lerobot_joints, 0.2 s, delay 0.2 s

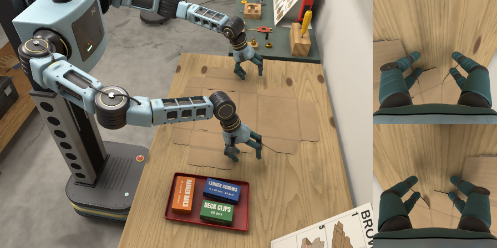R joints 76 27 -83 53 -113 60 30, 702 -232 880, 44 -1 -90, -90 1 -44, 60, tips 19 -40 131, 19 36 131, -19 36 131, -19 -39 131. L joints 69 25 -68 55 -124 66 26, 695 210 879, 43 -2 -90, 90 -5 44, 59, tips 19 40 131, 19 -35 131, -19 -35 131, -19 40 131. Torso joints 690. Base. Camera 640 -868 1675, -15 67 -73, 98 19 -2
{"right_j1.pos": 76.1, "right_j2.pos": 26.9, "right_j3.pos": -82.9, "right_j4.pos": 52.5, "right_j5.pos": -113.4, "right_j6.pos": 60.0, "right_j7.pos": 30.4, "right_grip.pos": 54, "right_thumb_x.pos": 18.6, "right_thumb_y.pos": -39.8, "right_thumb_z.pos": 131.0, "right_index_x.pos": 18.6, "right_index_y.pos": 36.2, "right_index_z.pos": 130.7, "right_middle_x.pos": -18.6, "right_middle_y.pos": 36.1, "right_middle_z.pos": 130.6, "right_ring_x.pos": -18.6, "right_ring_y.pos": -39.3, "right_ring_z.pos": 131.4, "left_j1.pos": 68.6, "left_j2.pos": 25.0, "left_j3.pos": -67.7, "left_j4.pos": 55.5, "left_j5.pos": -124.4, "left_j6.pos": 65.8, "left_j7.pos": 26.4, "left_grip.pos": 53, "left_thumb_x.pos": 18.6, "left_thumb_y.pos": 39.7, "left_thumb_z.pos": 131.5, "left_index_x.pos": 18.6, "left_index_y.pos": -35.4, "left_index_z.pos": 130.8, "left_middle_x.pos": -18.6, "left_middle_y.pos": -34.9, "left_middle_z.pos": 130.9, "left_ring_x.pos": -18.6, "left_ring_y.pos": 40.0, "left_ring_z.pos": 131.4, "t1.pos": 690.0, "forward.pos": 0.0, "left.pos": 0.0, "turn_left.pos": 0.0}

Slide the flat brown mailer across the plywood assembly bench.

{"right_j1.pos": 76.1, "right_j2.pos": 28.1, "right_j3.pos": -83.1, "right_j4.pos": 54.9, "right_j5.pos": -113.8, "right_j6.pos": 60.0, "right_j7.pos": 31.8, "right_grip.pos": 61, "right_thumb_x.pos": 18.6, "right_thumb_y.pos": -40.2, "right_thumb_z.pos": 131.1, "right_index_x.pos": 18.6, "right_index_y.pos": 43.8, "right_index_z.pos": 131.3, "right_middle_x.pos": -18.6, "right_middle_y.pos": 44.8, "right_middle_z.pos": 130.9, "right_ring_x.pos": -18.6, "right_ring_y.pos": -39.7, "right_ring_z.pos": 131.4, "left_j1.pos": 68.2, "left_j2.pos": 26.0, "left_j3.pos": -67.9, "left_j4.pos": 57.7, "left_j5.pos": -124.8, "left_j6.pos": 65.8, "left_j7.pos": 27.8, "left_grip.pos": 62, "left_thumb_x.pos": 18.6, "left_thumb_y.pos": 39.8, "left_thumb_z.pos": 131.4, "left_index_x.pos": 18.6, "left_index_y.pos": -45.6, "left_index_z.pos": 131.1, "left_middle_x.pos": -18.6, "left_middle_y.pos": -46.6, "left_middle_z.pos": 130.7, "left_ring_x.pos": -18.6, "left_ring_y.pos": 40.4, "left_ring_z.pos": 131.4, "t1.pos": 689.2, "forward.pos": -17.8, "left.pos": 0.0, "turn_left.pos": 0.0}
